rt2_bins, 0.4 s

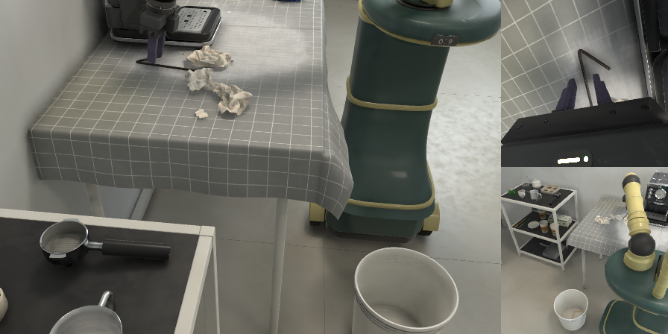R 259 -666 783, -2 -21 -98, -99 16 -1, 32. Camera 1362 -315 1327, -78 -8 -62, -11 99 1

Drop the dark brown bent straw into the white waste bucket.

0 128 128 122 129 129 128 182
